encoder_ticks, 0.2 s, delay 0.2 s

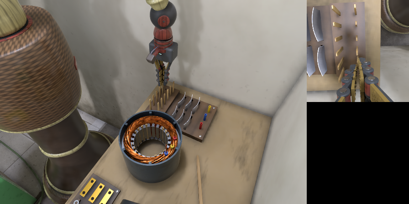R joints 15 32 42 89 2 16 -60, 531 -132 105, 0 0 -100, -68 73 0, 3. Torso joints 391. Camera 335 -710 684, 16 63 -76, 95 -29 -4
2222,2416,2525,3062,2066,2230,1365,3,391

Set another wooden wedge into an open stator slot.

2222,2407,2523,3068,2066,2235,1366,0,391
